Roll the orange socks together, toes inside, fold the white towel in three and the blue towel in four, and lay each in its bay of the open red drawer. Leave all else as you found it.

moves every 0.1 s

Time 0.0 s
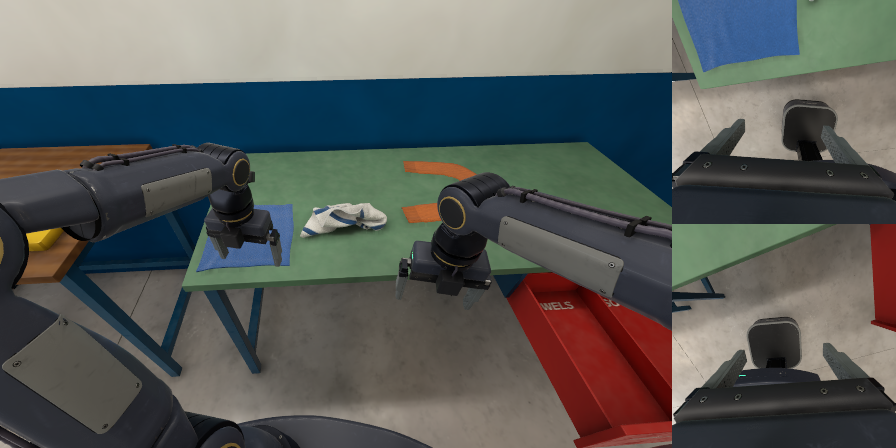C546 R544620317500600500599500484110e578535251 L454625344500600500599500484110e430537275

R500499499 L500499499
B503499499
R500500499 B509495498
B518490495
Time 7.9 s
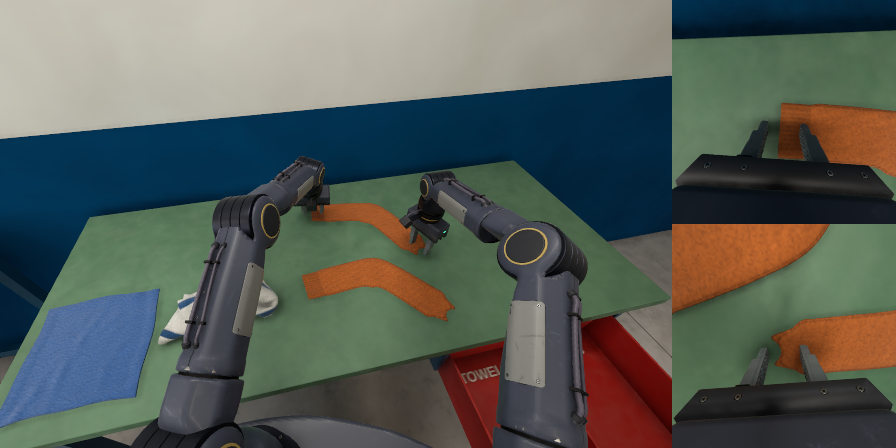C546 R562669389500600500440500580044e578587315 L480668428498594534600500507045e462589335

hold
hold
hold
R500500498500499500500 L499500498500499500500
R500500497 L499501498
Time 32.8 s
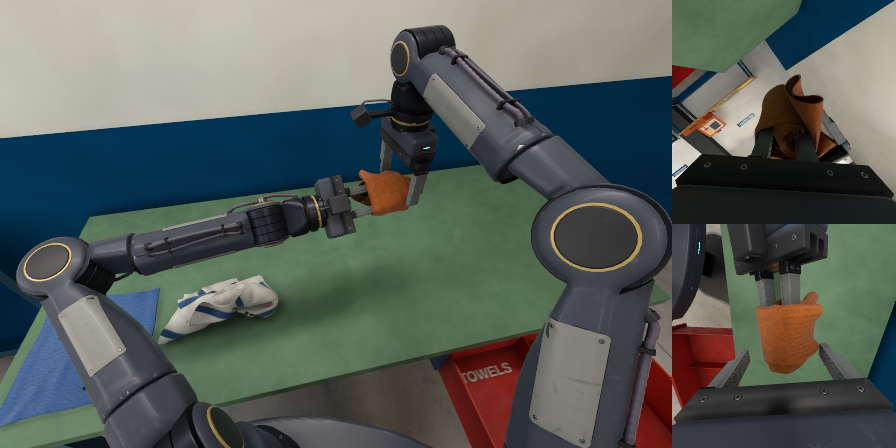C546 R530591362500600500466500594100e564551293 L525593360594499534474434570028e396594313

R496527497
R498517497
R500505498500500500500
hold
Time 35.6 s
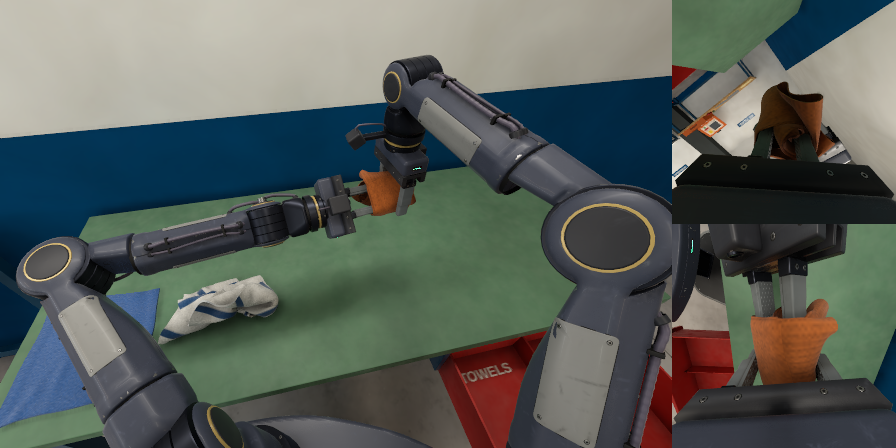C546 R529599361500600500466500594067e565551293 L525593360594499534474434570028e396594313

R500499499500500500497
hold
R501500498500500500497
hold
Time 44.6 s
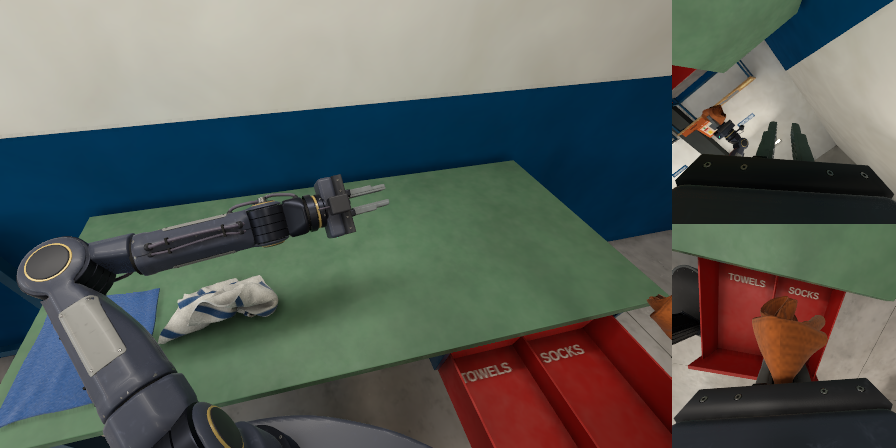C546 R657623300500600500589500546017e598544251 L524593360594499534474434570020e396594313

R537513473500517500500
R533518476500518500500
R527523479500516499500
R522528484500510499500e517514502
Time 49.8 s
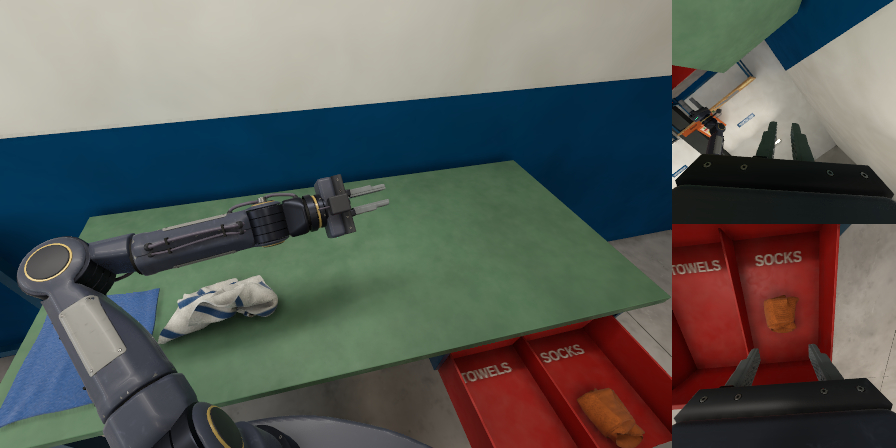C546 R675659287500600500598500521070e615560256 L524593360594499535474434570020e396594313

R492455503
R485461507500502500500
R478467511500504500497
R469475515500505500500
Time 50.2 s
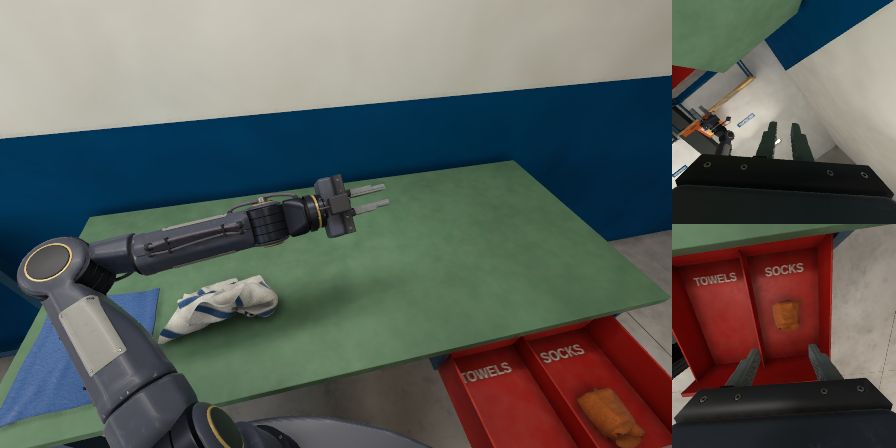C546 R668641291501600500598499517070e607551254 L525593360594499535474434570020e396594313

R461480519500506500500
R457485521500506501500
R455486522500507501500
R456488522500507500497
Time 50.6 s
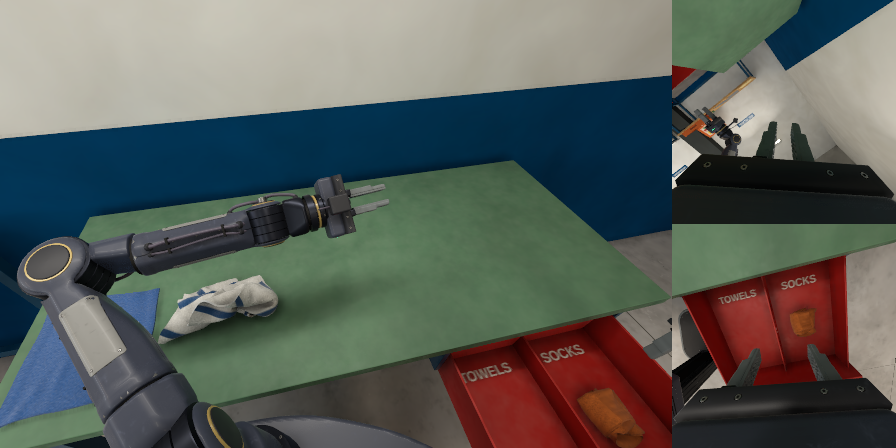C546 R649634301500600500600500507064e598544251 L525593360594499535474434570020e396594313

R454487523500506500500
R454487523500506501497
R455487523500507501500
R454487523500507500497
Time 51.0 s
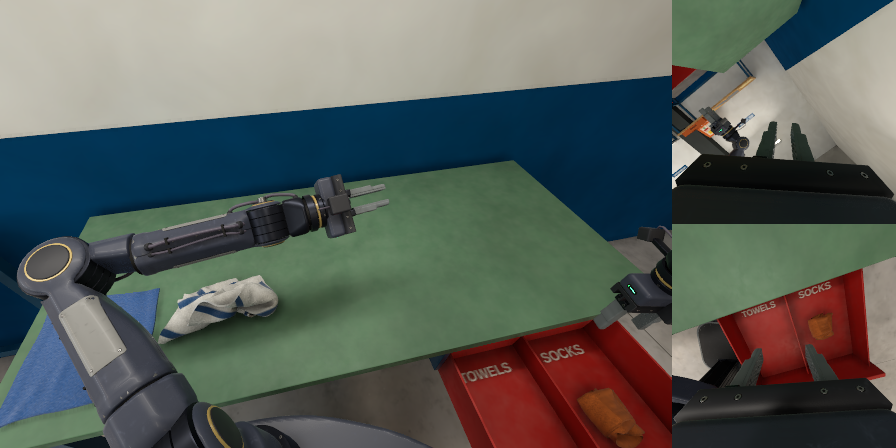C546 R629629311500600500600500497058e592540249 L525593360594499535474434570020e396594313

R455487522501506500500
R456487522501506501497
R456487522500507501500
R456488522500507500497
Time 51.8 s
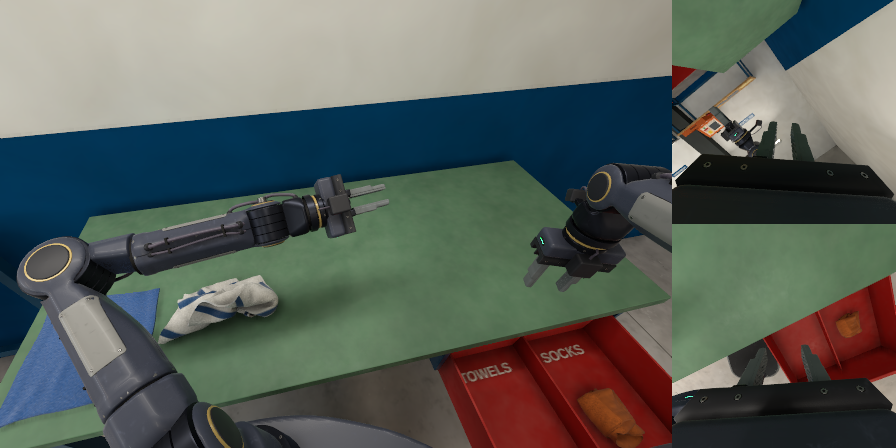C546 R601621326500600500599500483046e587539252 L525593360594499535474434570020e396594313

R501499499
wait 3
R500500499
hold
R500500499
hold
hold
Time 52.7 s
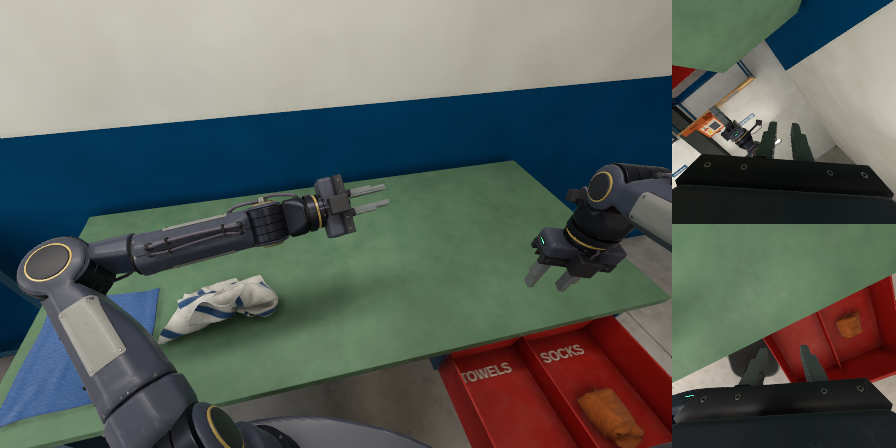C546 R601621326500600500599500483046e587539252 L525593360594499535474434570020e396594313

B499502504
B497506516
B494512532
B491518547
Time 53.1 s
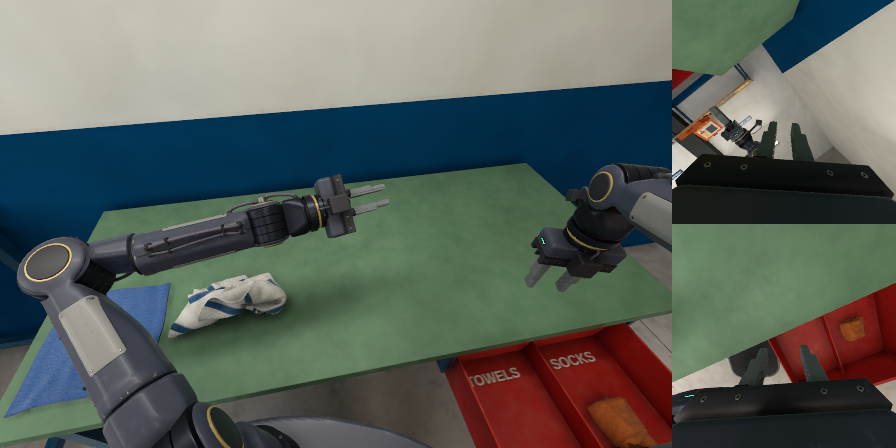C546 R601621326499600500599501483046e585539253 L524593360594500535474434570020e393594311

B489523559
B488524564
B487525566
B487524565
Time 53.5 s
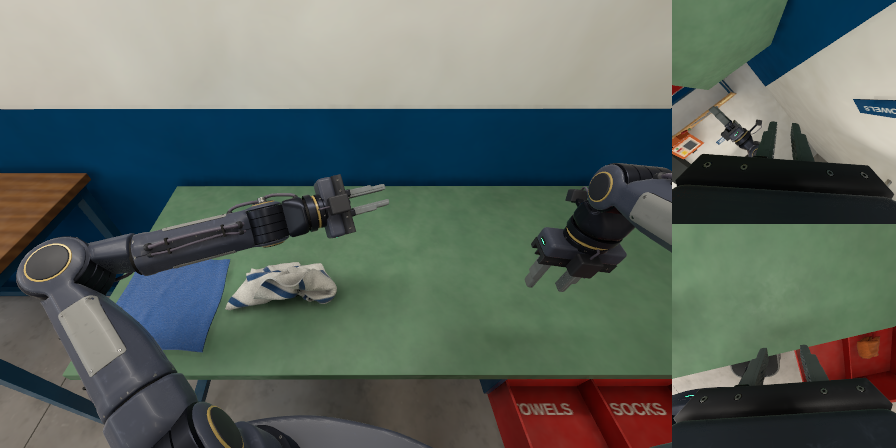C546 R601621325500600500599500483046e587539252 L524593360594499535474434570020e396594313

B489521556
B492517545
R502500499 B495511529
hold
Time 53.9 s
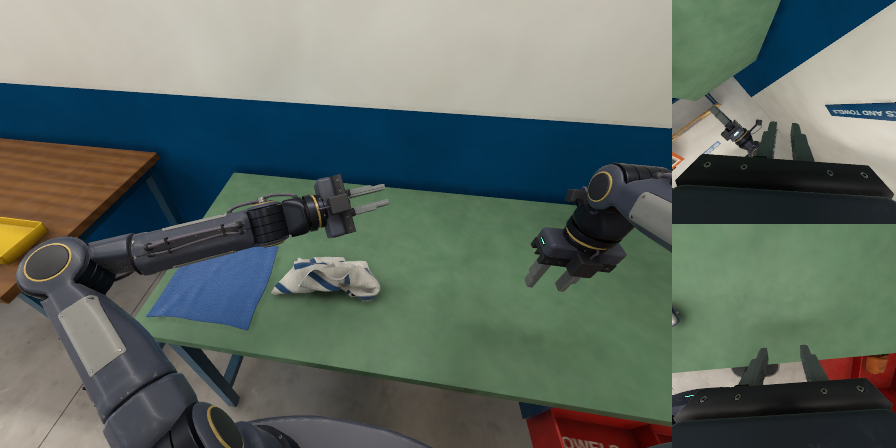C546 R601621326500600500599500483046e588539252 L525593360594499534474434570020e397594313

hold
hold
hold
hold
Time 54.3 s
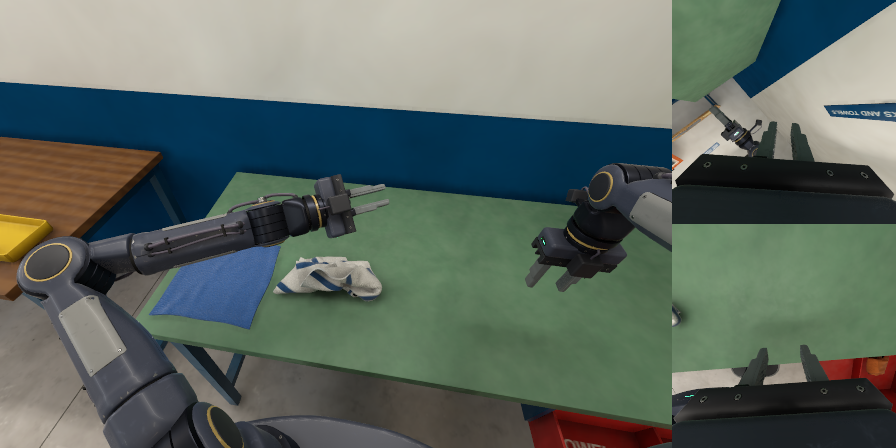C546 R601621326500600500599500483046e587539252 L525593360594499534474434570020e396594313

hold
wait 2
L500502501498499500500
L500507506493498501500
L500515513486496501500
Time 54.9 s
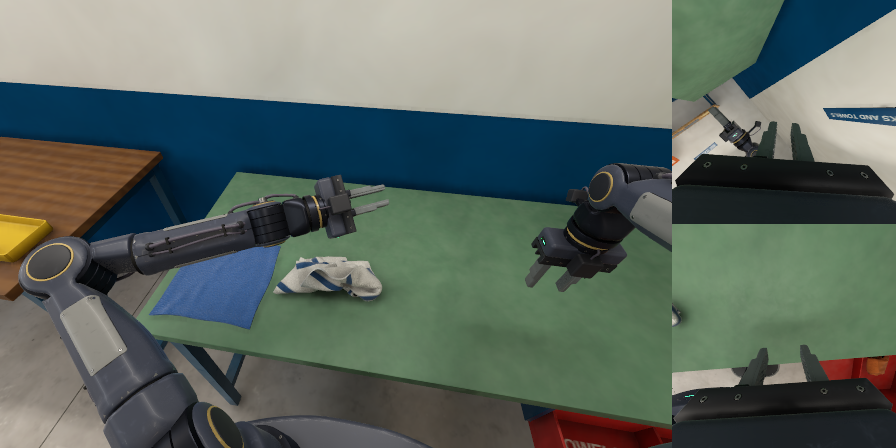C546 R601621326500600500599500483046e587539252 L525594361593501536473437573020e396593313

L499523520479493502500
L497532526471489502500
L492538530466485502500e513485505
L487544532462481502500e515481504
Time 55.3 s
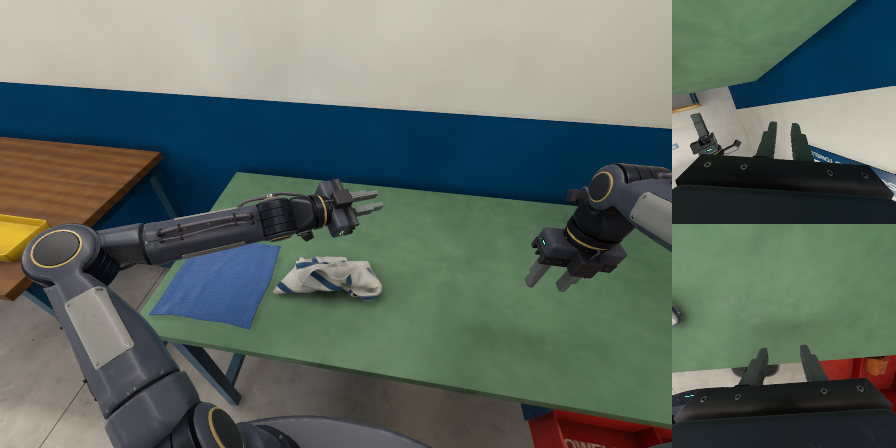C546 R601621326500600500599500483046e587539252 L523608373587521546461470587020e401588315

L480548533459475501500e517477503
L471549532457470500500e519475502
L462547531455464498500e521473501
L455541526457459497500e522472499
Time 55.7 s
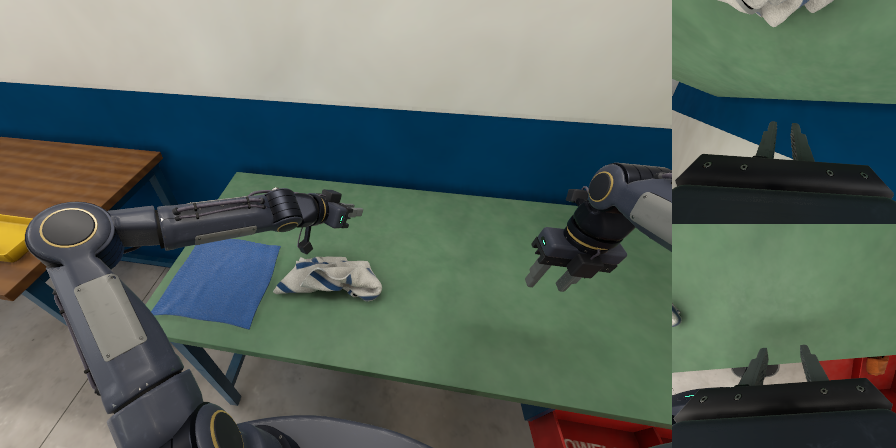C546 R601621326500600500599500483046e587539252 L511629387564554555426524563020e408577316

L448534522460454496500e523471496
L443524516463450495500e523472494
L436515510466446494500e522472492
L431507503470444494500e520473490
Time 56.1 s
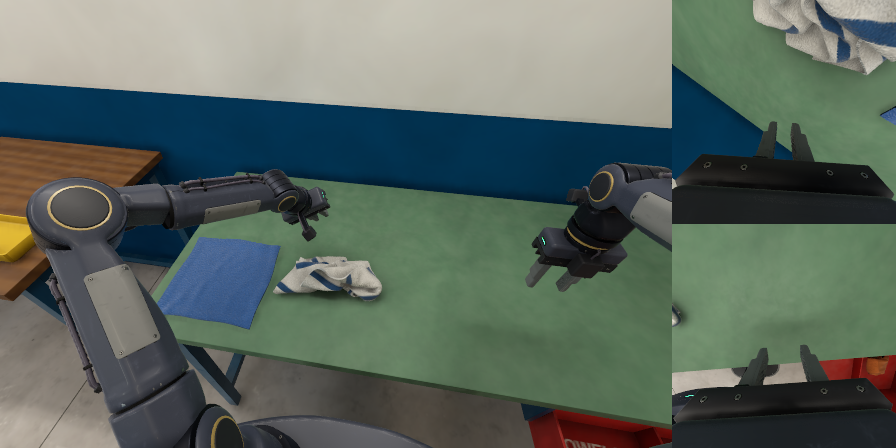C546 R601621326500600500599500483046e587539252 L486641395529581550414545477020e418565313

L428500496473445496500e517476488
L428495489476450497500e513481488
L431491482479456499500e509484488
L437489477481464500500e506487489
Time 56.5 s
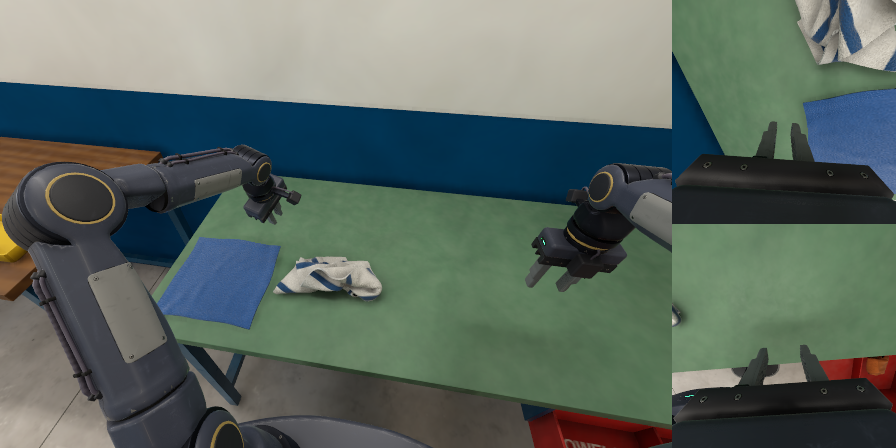C546 R601621325500600500599500483046e587539252 L455640391502596529462528412020e423556307

L444487474483470499500e504490490
L453486474485475498500e502493492
L465487477488481498500e502495494
L475488481490486498500e502496496
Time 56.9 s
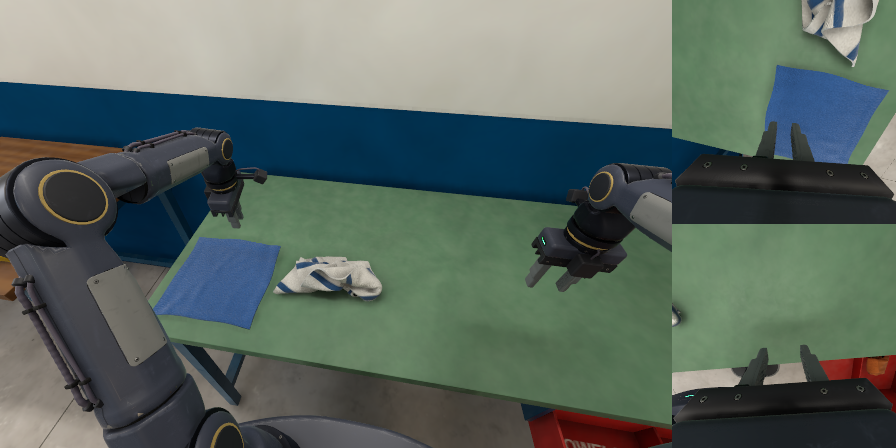C546 R601621326500600500599500483046e587539252 L434634380499600507500507400020e424552302

L484491486493491498500e501498498
L491494492496495499500
L496498496
hold
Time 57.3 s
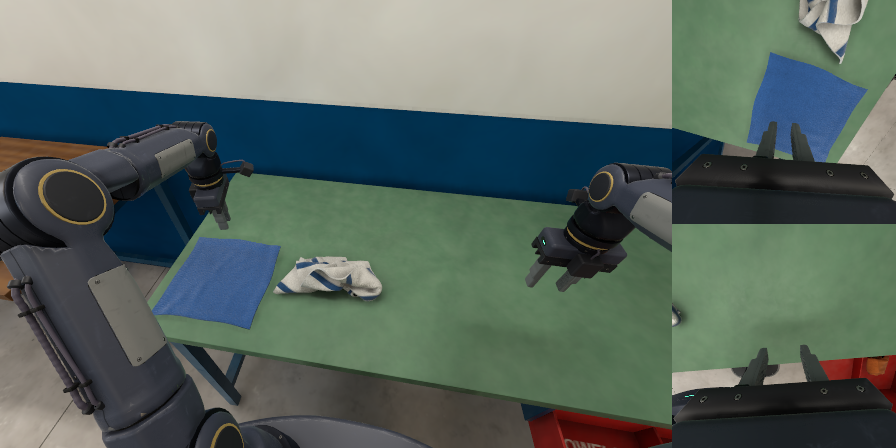C546 R601621326500600500599500483046e587539252 L430631377500600500510500400020e424551301

hold
hold
R478505503500505500500
R456510507500510500500
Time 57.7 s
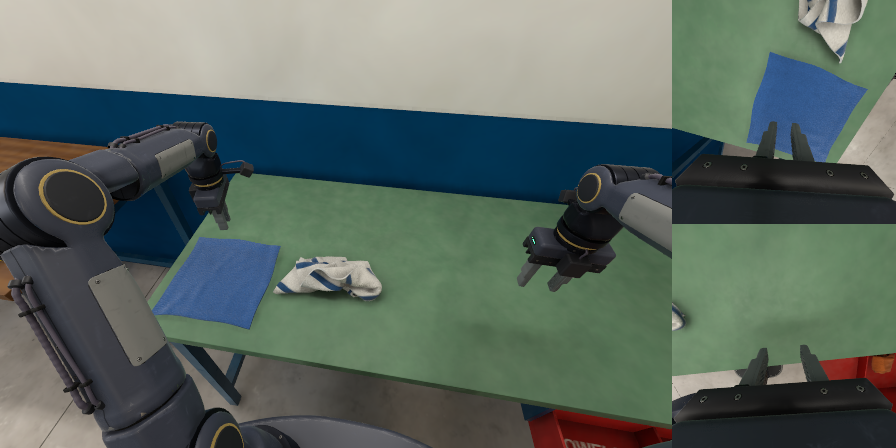C546 R595623327500600500598500479046e587539253 L430631377500600500509500400020e424551302

R447513509500512500500
R447513509500513500500
R449512508500513500500 L500499499
R448512509500513500500
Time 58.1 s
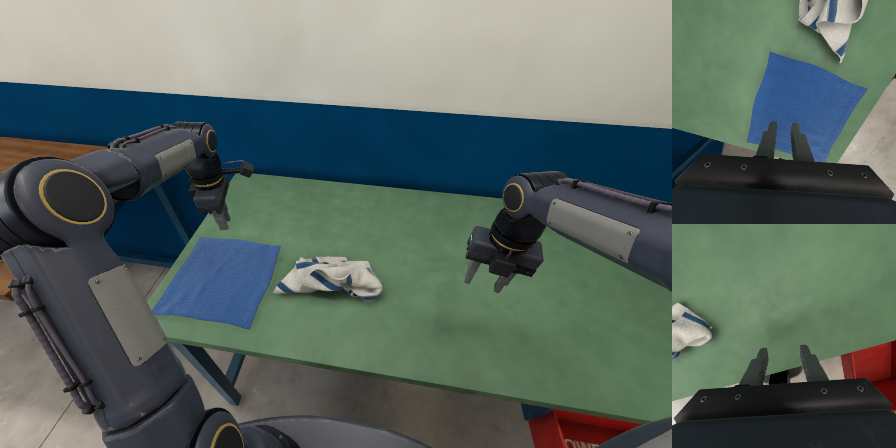C546 R572629331500600499592499460046e584539259 L430631377500600500509500400020e424551301

R448512509501512500500
R449512508501512501500
R449512508500513501500
R450512509500512500500
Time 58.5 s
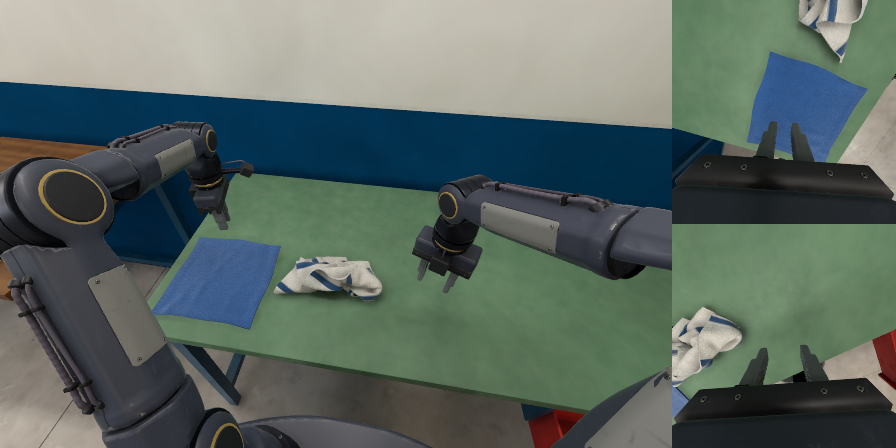C546 R549634335500600499583499444046e578540269 L430631377500600500509500400020e424551301

R449512509500512500500
R448512509501513501500
R450512508501512501500
R449512508500512501500
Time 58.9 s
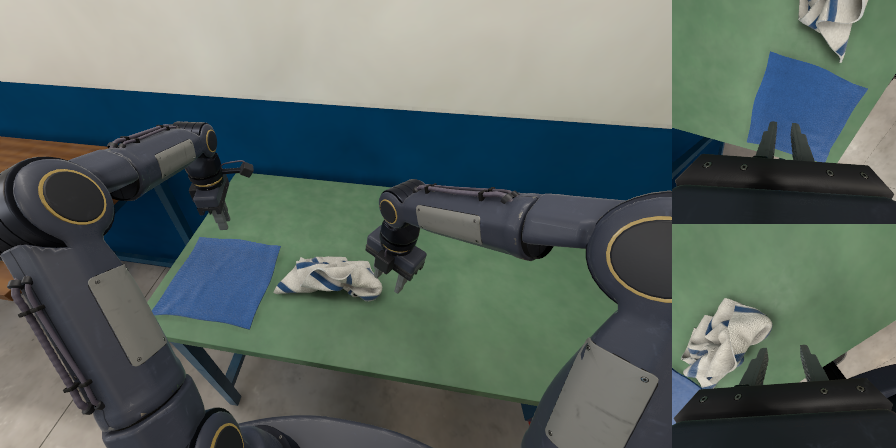C546 R527640339500600500571500429046e566543280 L430631377500600500509500400020e424551301

R450512509500512500500
R448512509501512500500
R448512509501513500500
R451512508500513501500
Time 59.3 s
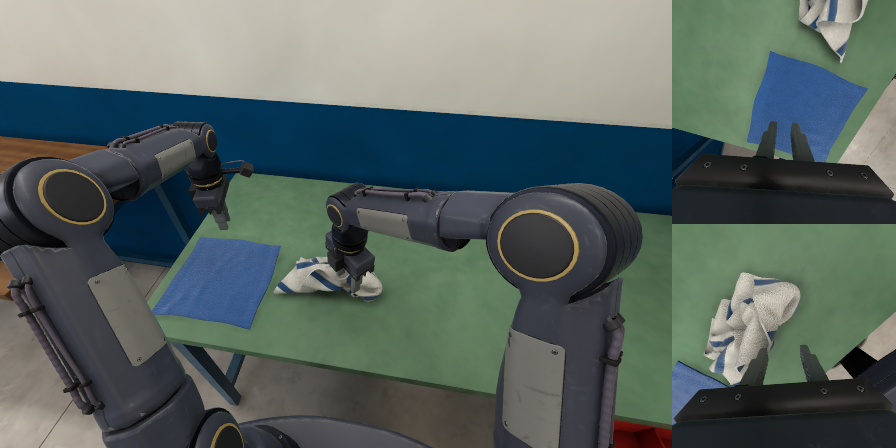C546 R504645343501600500556499417046e550548290 L430631377500600500509500400020e425551301

R449513508500512501500e464520518
R449512509501512501500e463521516
R448512509501512500500e460523514
R449512509501512500500
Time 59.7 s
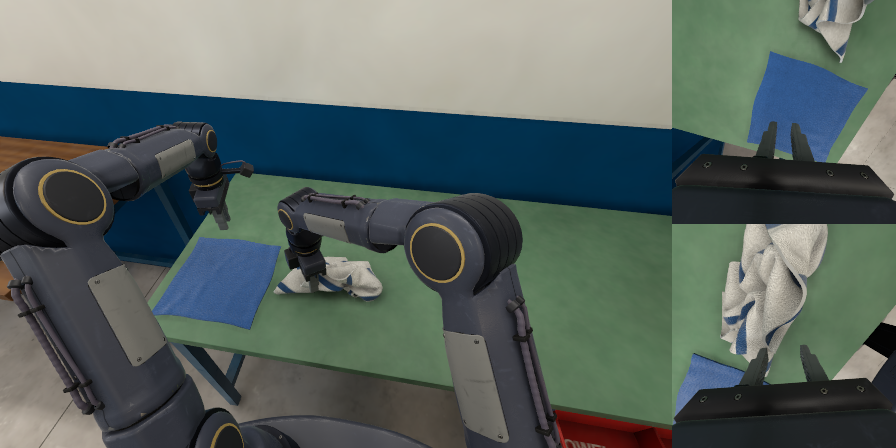C546 R482651347501600500540499408046e533557296 L430631377500600500509500400020e425551301

R450512509501512501500
R453511508500512501500
R472506504500507500500
hold
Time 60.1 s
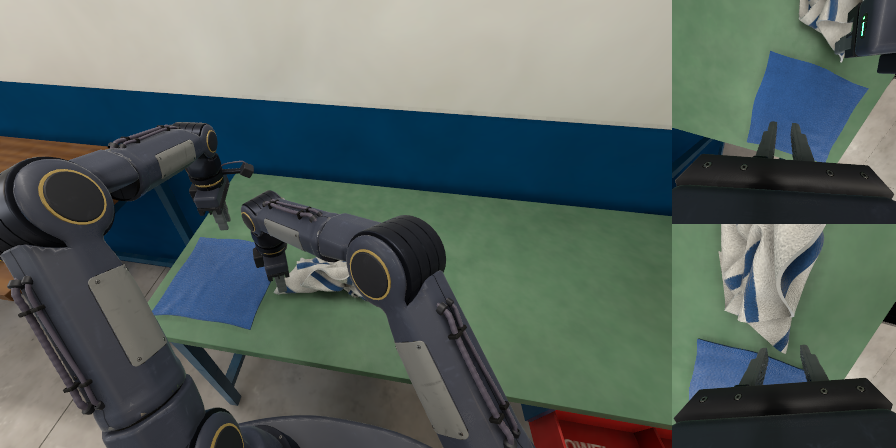C546 R466655350501600499527499404046e518569299 L430632376500600500509500400020e425551301

R501499500
hold
hold
hold
hold
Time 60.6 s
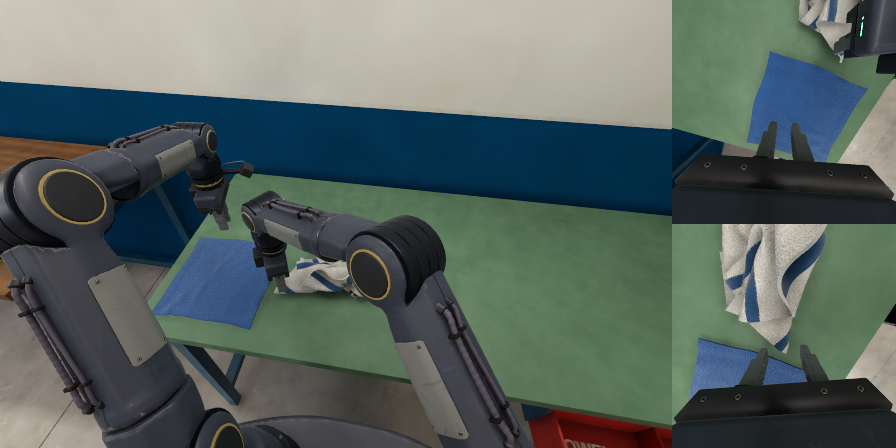C546 R466655350500600500527500404046e518569299 L430632376500600500509500400020e425551301

R501509499
R501519499
R501524499501500501500
R501522499
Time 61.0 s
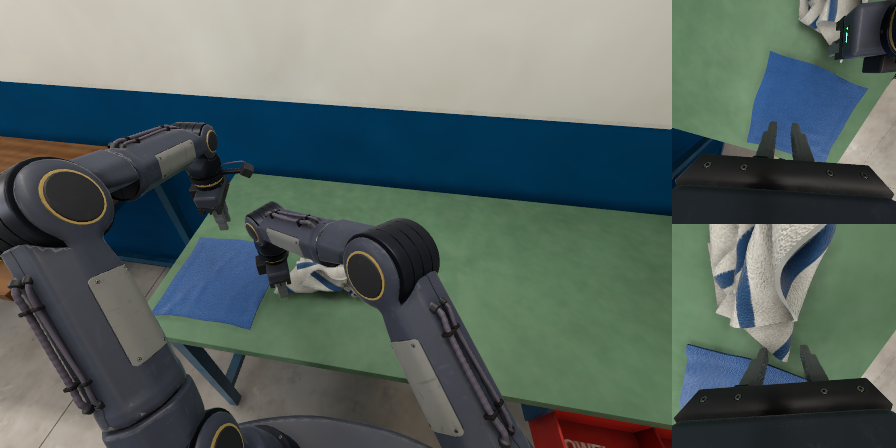C546 R466664350500600500527500404046e517571300 L430632376500600500509500400020e425551301

R501517498
R500513498
R500506499
R501501500500500500476
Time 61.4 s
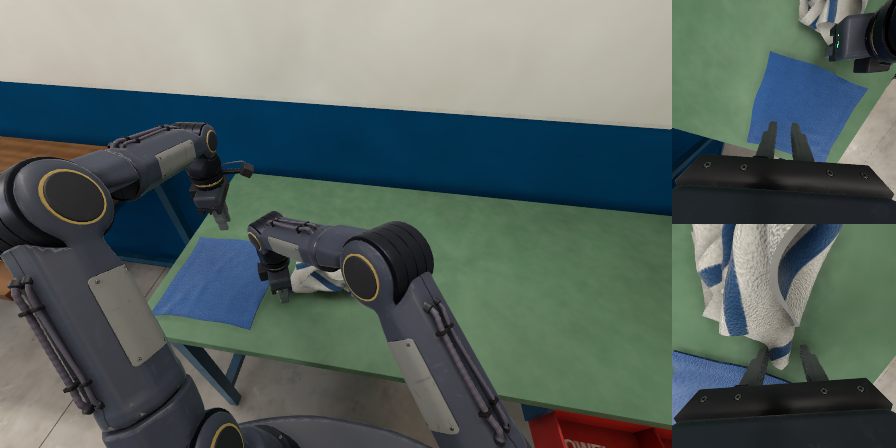C546 R466669350500600500527501404046e516573302 L430632376500600500509500400020e425551301

hold
R502499499500500500460
R502499499500500500460
R502499499500500500469
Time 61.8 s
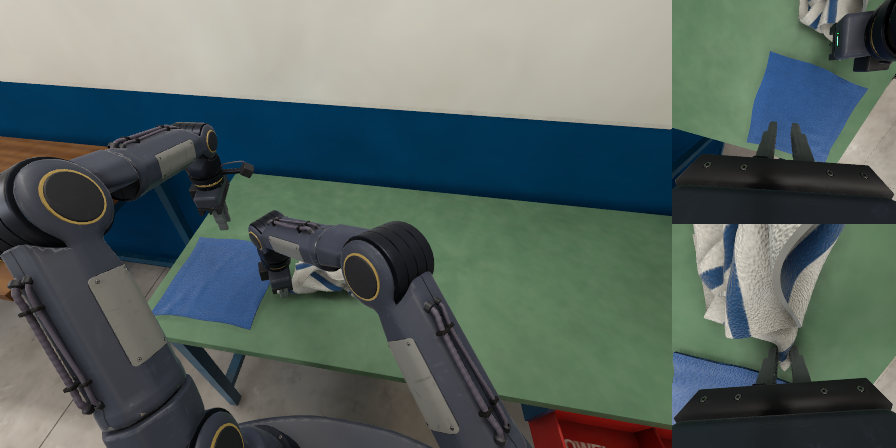C546 R466668351500600500527500404011e516573302 L430632376500600500509500400020e425551301

R501499499
hold
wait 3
R502496499501499500500
R509479501503492499500
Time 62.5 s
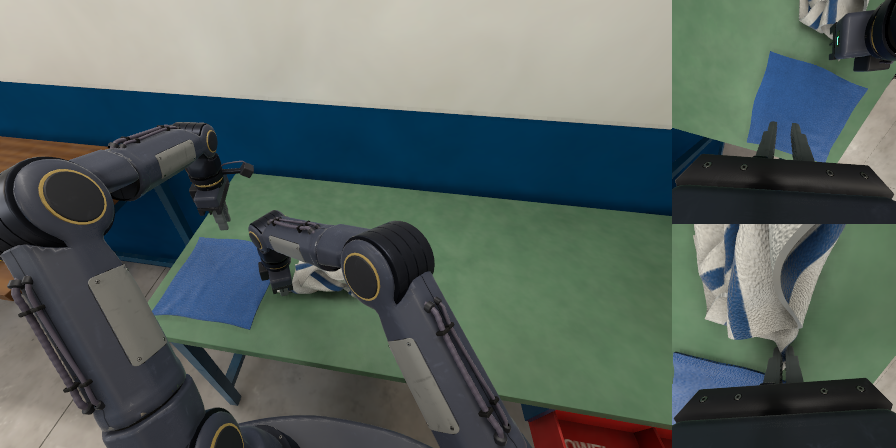C546 R466668350500600500528500404005e517573302 L430632376500600500509500400020e425551301

R516460504506485497500
R520452505506482496500
R521451505506481496500
R520451506507481496500e522476488
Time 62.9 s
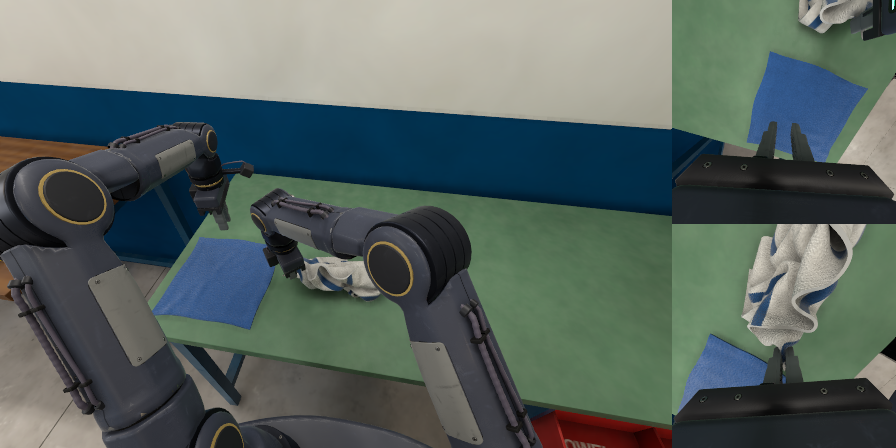C546 R474649353503599510551507414005e524561296 L430632376500600500509500400020e425551301

R519452505507482496500
R519452505506482496500
R518452505506482496500
R519451505507482496500
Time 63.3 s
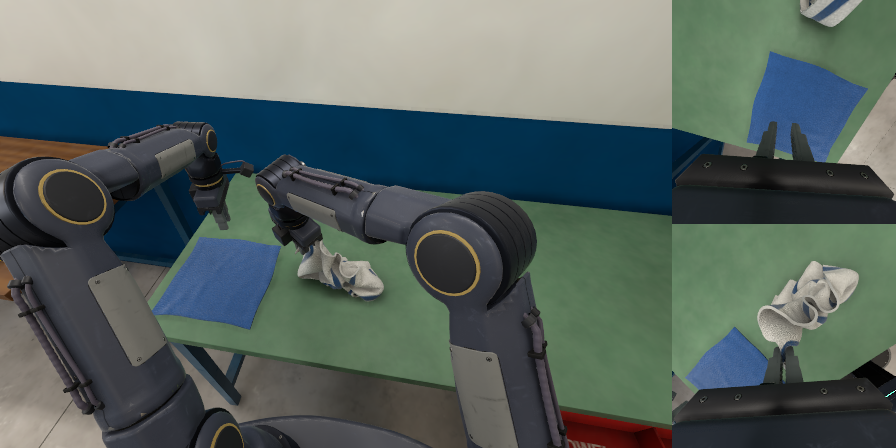C546 R482628356505598521573511432005e533551290 L430631376500600500509500400020e425551301

R518452504507484496500
R518451504508488494500
R517450505510491493500
R517450505511492493500
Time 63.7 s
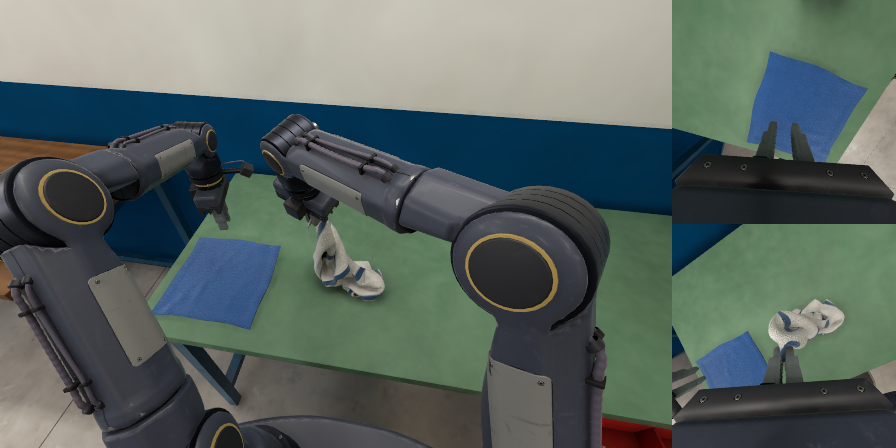C546 R489607358507594534585512449005e540544282 L430631377500600500509500400020e425551301

R518449504511493493500
R517449504511493494500
R517449504511493494500
R517448504511493493500
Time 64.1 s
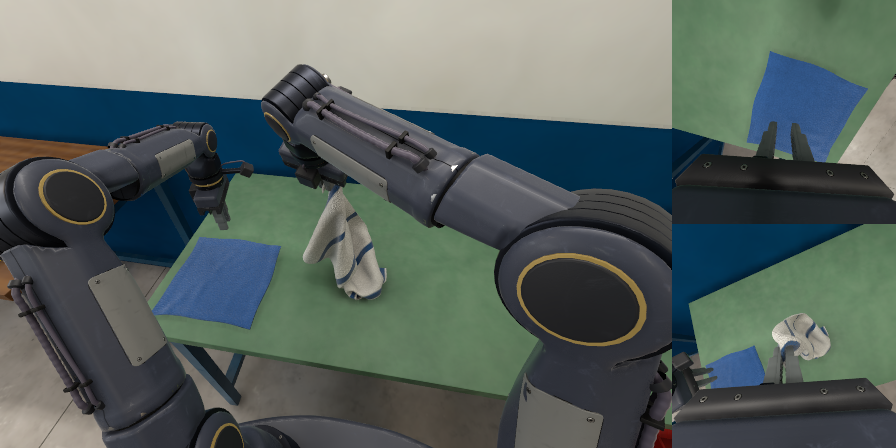C546 R496585361511586549591511460005e544539275 L430631377500600500509500400020e425551301

R517449504511493493500
R516449504511493493500
R516450504511493493500
R516448504512493493500
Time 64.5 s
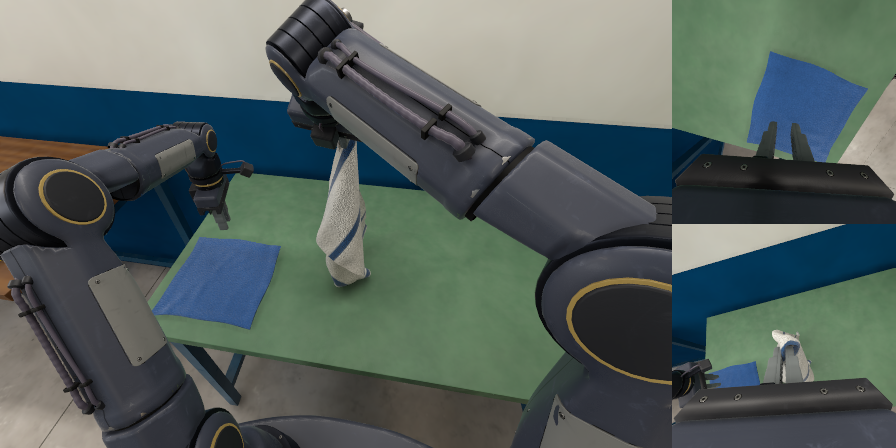C546 R503563363514576564596507472005e547537269 L430631377500600500509500400020e425551301

R516449503511493494500
R516448503511493494500
R515452503510493494500
R509470501507496496500
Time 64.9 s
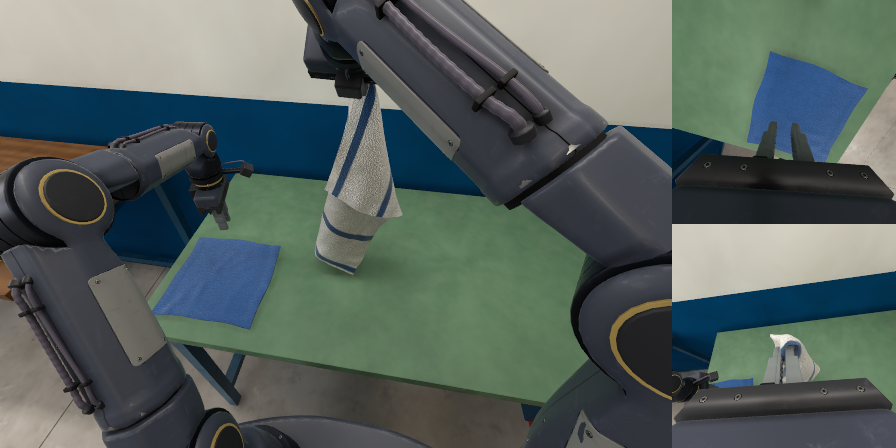C546 R510541365513563576598502482004e549535266 L430631377500600500509500400020e425551301

R504489500
R501499499501500499500
hold
hold
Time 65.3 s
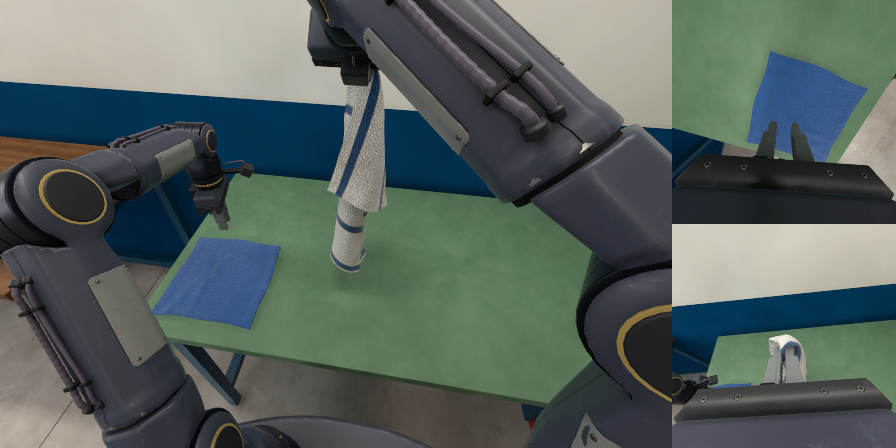C546 R510539365513561578599500483004e550535265 L430631377500600500509500400020e425551301

R501499499500499500500
R501499499
hold
hold
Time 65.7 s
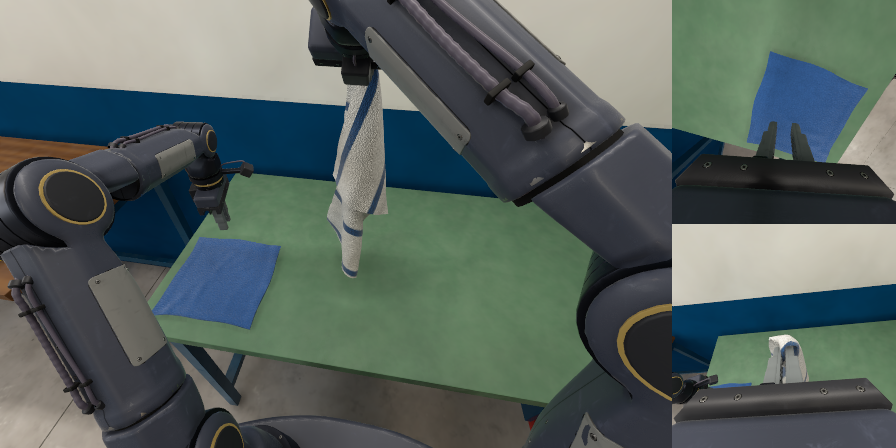C546 R510539365513561578599500483004e550535266 L430631377500600500509500400020e425551301

hold
R516516495496500500500
R531533491492499501500
R537538490490499502500
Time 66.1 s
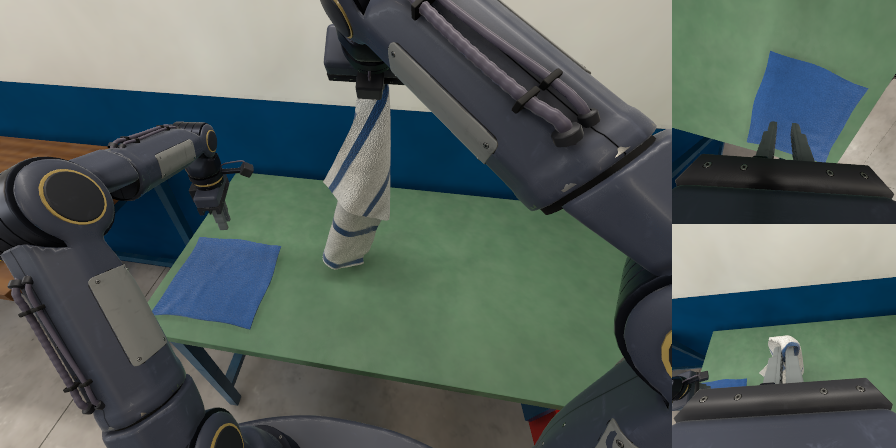C546 R517546364512566574599500484004e556534263 L430631377500600500509500400020e425551301

R536538489489500502500
R534538489489500501500
R535538490490499501500
R535538490490499502500
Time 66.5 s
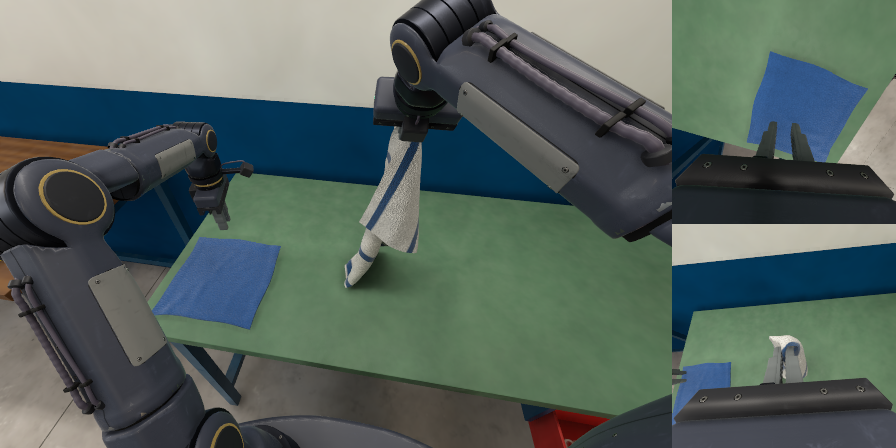C546 R532563360510577563599500484004e567534258 L430631377500600500509500400020e425551301

R535539490490500502500
R534539490491500501500
R534539490491500501500
R533538490491500501500
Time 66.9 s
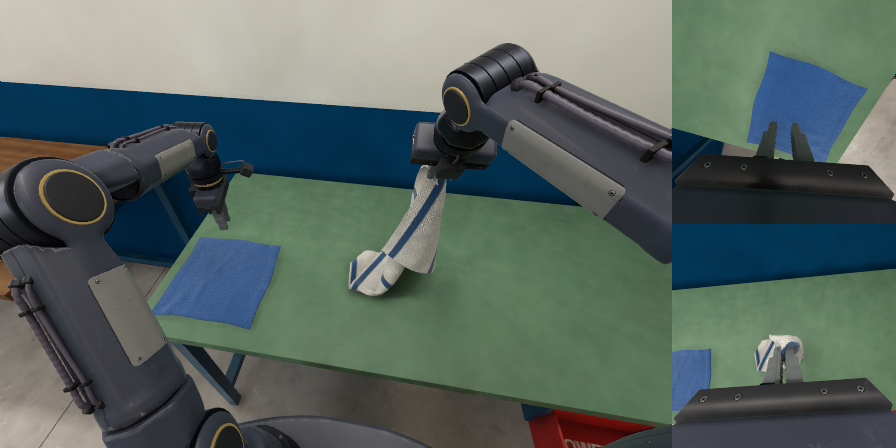C546 R547581357509585552599500484004e573534254 L430631377500600500509500400020e424551301

R533539490491500501500
R533538491492499501500
R533538491492499501500
R533539490491500501500
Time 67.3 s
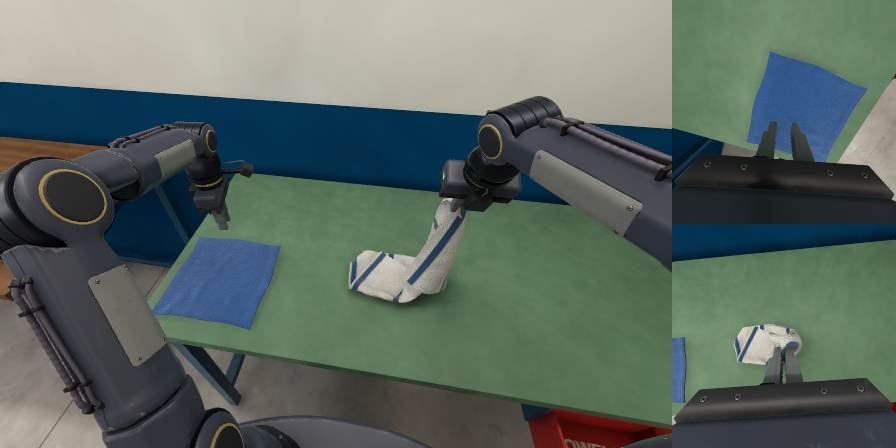C546 R561598353507591540599500484004e577535254 L430631377500600500509500400020e424551301

R533539490491500501500
R534539490491500501500
R534538490492500501500
R534537491492500502500
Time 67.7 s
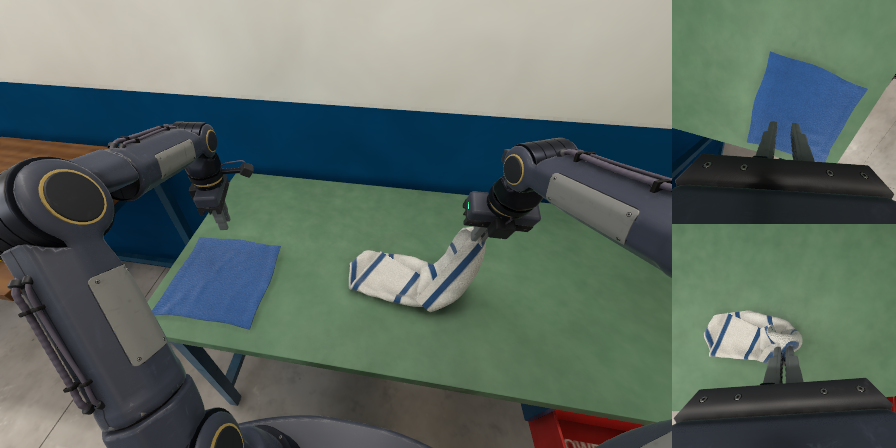C546 R574614350505596529599499484004e579537258 L430631377500600500509500400020e424551301

R535537491491500502500
R537537491491500501500
R537535491492500501500
R537534491492500501500
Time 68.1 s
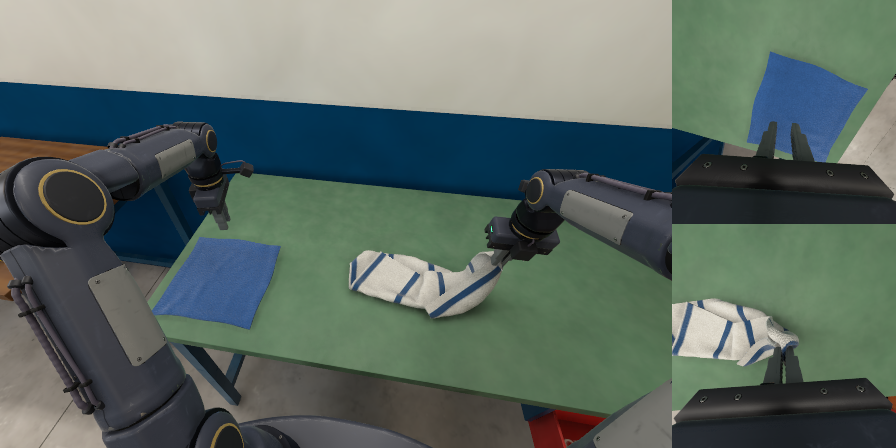C546 R591632346502599515599500484004e583541266 L430631377500600500509500400020e424551301

R537533491491499501500
R538530490491499501500
R540526490492500501500
R540520490
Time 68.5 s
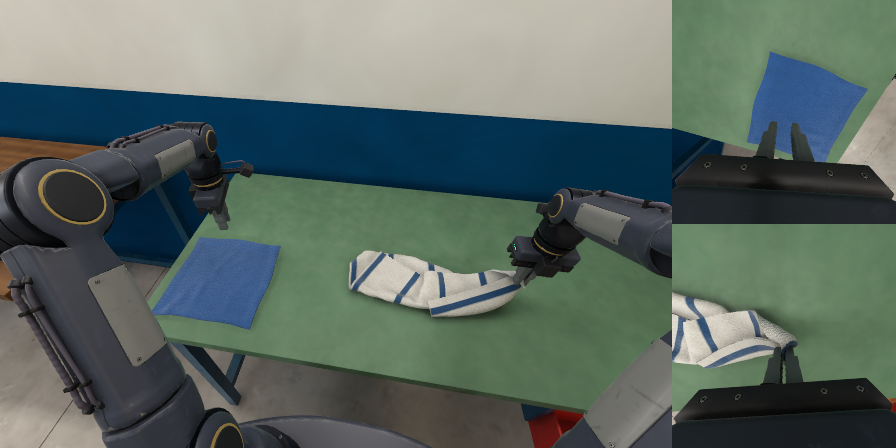C546 R608645342500600502599500484004e589548276 L430631377500600500509500400020e424551301

R539515490
R539509490500500499500
R541507490
R541506490
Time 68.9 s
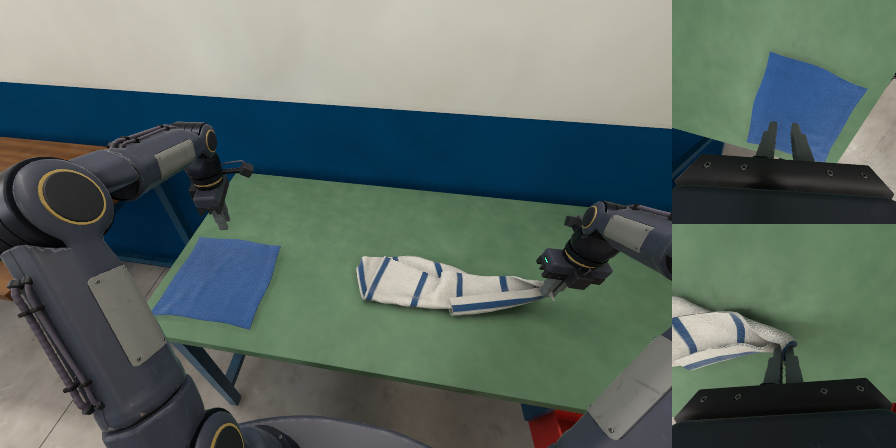C546 R626651338500600500599500484004e596552277 L430631377500600500509500400020e424551301

R541505489
R542505489
R539504490
R524502494
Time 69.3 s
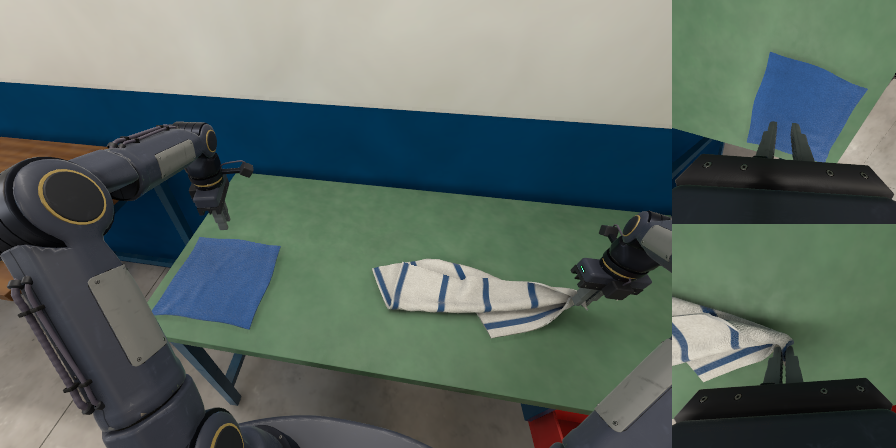C546 R643653334500600500599500484004e602558278 L430631377500600500509500400020e424551301

hold
hold
hold
hold
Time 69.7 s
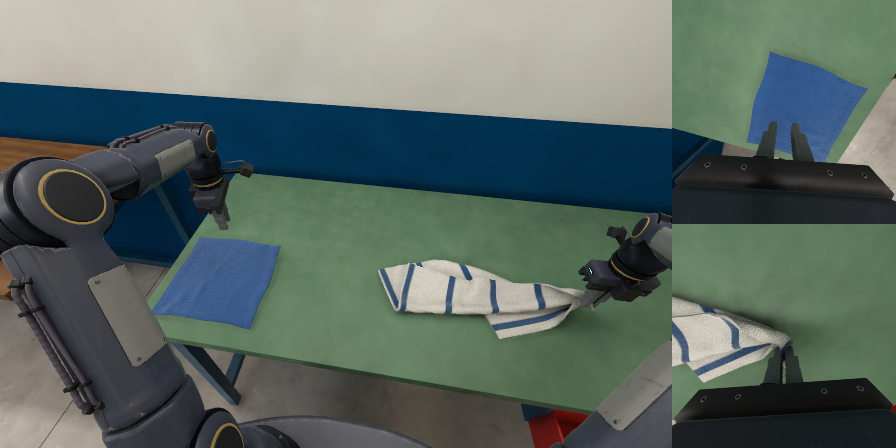C546 R646653334500600500599500484004e603559278 L430631377500600500509500400020e424551301

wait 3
R499500500
hold
R499499499
hold
